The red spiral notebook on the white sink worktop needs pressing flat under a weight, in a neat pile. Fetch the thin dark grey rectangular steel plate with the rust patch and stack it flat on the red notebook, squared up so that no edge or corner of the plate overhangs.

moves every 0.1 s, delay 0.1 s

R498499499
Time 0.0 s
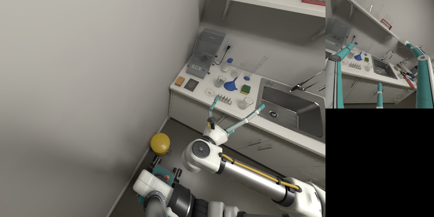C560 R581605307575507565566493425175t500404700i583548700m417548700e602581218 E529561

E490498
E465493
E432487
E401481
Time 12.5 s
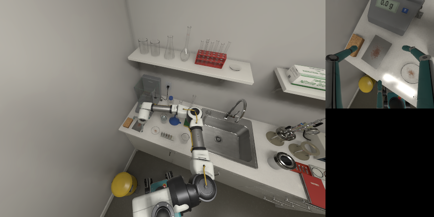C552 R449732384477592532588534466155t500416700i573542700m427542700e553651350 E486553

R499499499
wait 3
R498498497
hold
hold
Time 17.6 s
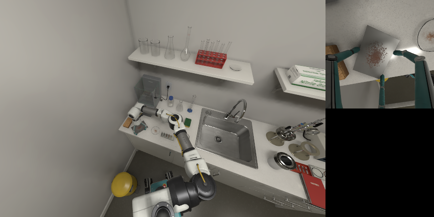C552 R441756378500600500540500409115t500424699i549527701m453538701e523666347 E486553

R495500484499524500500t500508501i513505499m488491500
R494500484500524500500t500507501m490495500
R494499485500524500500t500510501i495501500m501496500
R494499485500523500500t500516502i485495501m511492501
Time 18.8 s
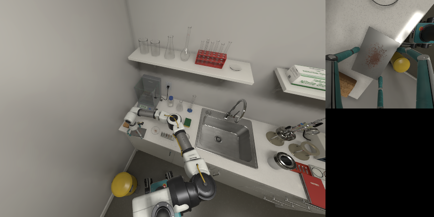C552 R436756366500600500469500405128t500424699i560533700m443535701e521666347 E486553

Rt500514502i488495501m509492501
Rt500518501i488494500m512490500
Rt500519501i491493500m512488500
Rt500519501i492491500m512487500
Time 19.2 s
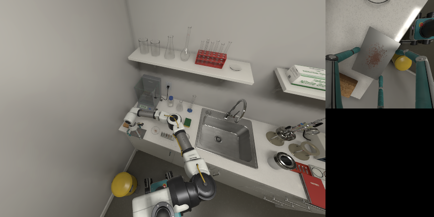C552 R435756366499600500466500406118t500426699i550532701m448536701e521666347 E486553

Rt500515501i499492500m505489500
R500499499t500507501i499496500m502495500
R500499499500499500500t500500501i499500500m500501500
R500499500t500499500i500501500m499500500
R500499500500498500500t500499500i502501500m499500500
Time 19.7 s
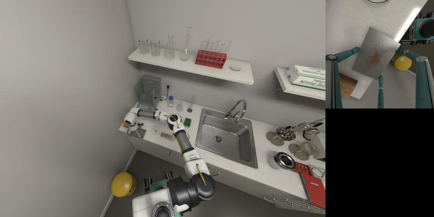C552 R435756366499600500466500406121t500424699i550533701m447537700e521666347 E486553

R500499501500497500500t500498500i503500500m498500500
Rt500498500i503500500m497501500
R500499499500498499500t500496500i513504500m488504500
R499500497t500498500i517505499m489502499
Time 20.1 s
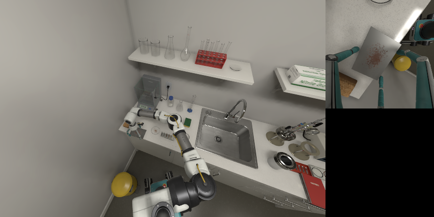C552 R436756366499600500468500405127t500422699i553535701m444538701e522666347 E486553

R498500493501499499500t500501500i514504498
R496501489502499500500t500503500i504501498m497499499e496496500
R496501487502500500500i499499500
R496501488502500500500i498499500
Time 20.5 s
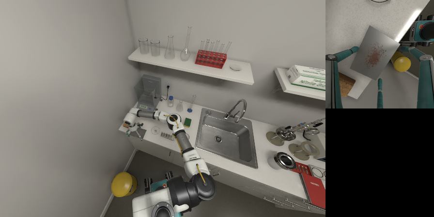C552 R435756364500600501469501405144t500419699i568539699m434539700e521665346 E486553

Rt500505501
R497499493
Rt500508502
Rt500508502
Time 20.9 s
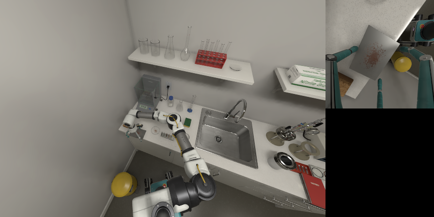C552 R434756362500600503469502405143t500420699i567539699m434539699e520664346 E486553

Rt500508502
hold
hold
hold
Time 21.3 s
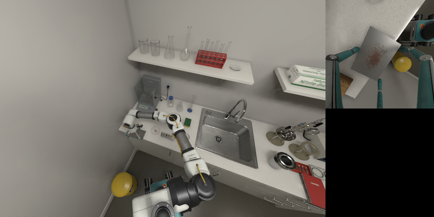C552 R434756362500600503469502405141t500424700i567539699m434539699e520664346 E486553

hold
Rt500504500
hold
Rt500503500
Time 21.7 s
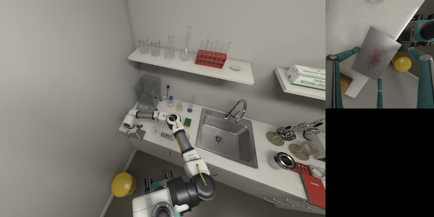C552 R434756362500600503469502405140t500425700i567539699m434539699e520664346 E486553

Rt500502500
Rt500502500i499500500m500499500
Rt500500499i495497500m504497500
Rt500499500
R500499499499500500500i495497500m505497500
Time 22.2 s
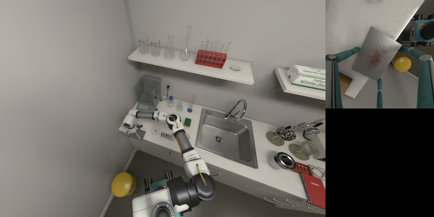C552 R434756362500600502469502405136t500425699i564537699m436537699e520664346 E486553

Ri495497500m505497500
Ri495497500m505497500
Ri499499500m505497500
Rm505496500
Rm505496500
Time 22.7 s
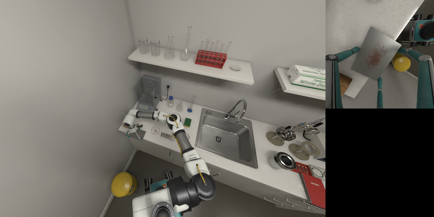C552 R434756362500600501470501405129t500424699i559535699m442535699e520665347 E486553

Rm505496500
Rm505496500
R499500499m505496501
R499500499501499500500m501498501
Rt500517501i479487500m520486500
Rt500534500i459476496m539475495
Rt500547498i450469491m550468489
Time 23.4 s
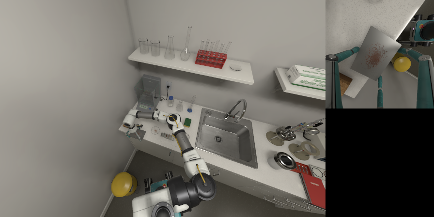C552 R434756362500600502470502405122t500424699i556534699m448532700e520665347 E486553

Rt500549498i467469493m536467491
Rt500545499i486467496m517465494
R500500499501500499500i496465497m506463495
Ri497465496m504462495
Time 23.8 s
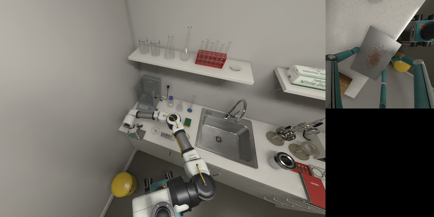C552 R434757362500600502470502405091t500424699i528530698m475530698e520665347 E486553

R500500499i476473493m523471492
hold
hold
Ri484472493m517470492
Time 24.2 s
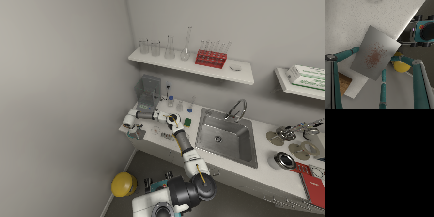C552 R435757362501600502470502405087t500424699i523530698m479530697e520665346 E486553

Ri486472494m516470493
hold
R499500498501500500500i487471494m515469493
hold
Ri487470494m514468493
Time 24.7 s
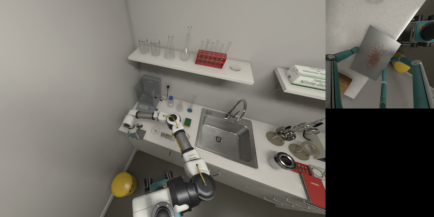C552 R434757362500600503470503405087t500423698i522529698m480530697e520664346 E486553

hold
Ri488469494m514467493
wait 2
R499498499i489469494m513467493
R499497499
R499493499
R499489499i490468494m511467493
R499480499
R500471499
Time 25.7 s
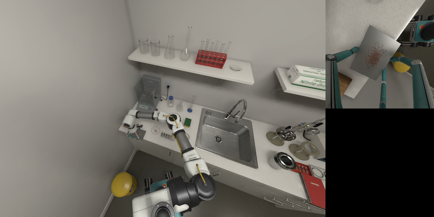C552 R435756362501600502470503405087t500423698i523529699m480529697e521663346 E486553

R503464498502501500500
R508457498502503500500i491468494m510466493
R518455498503506501500
R529455498503509502500
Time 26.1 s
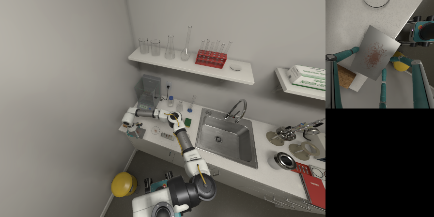C552 R436745362500600504469503405087t500423698i523529699m480529698e525657347 E486553

R542458498504512503500
R550459498504514504500i492468494m509466493
R555459498505516504500
R556460498505517505500
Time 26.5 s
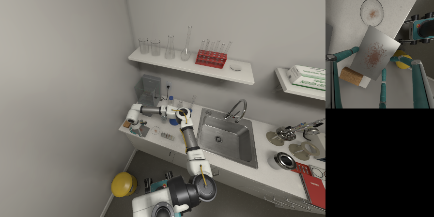C552 R448734362497600507458505410087t500423698i523528699m479529698e538650349 E486553

R557460497505517504500i493468495
R556460497505517504500
R556460497505516504500i494467495m508465494
R556460497505516504500
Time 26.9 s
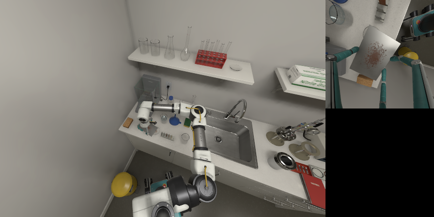C552 R466722362493599514441507420087t500423698i524528699m480529697e559643348 E486553

R556460497504517504500
R556460497504517504500m505465494e559485477
R556460497505517504500e559485473
R555461497505516504500e557487470
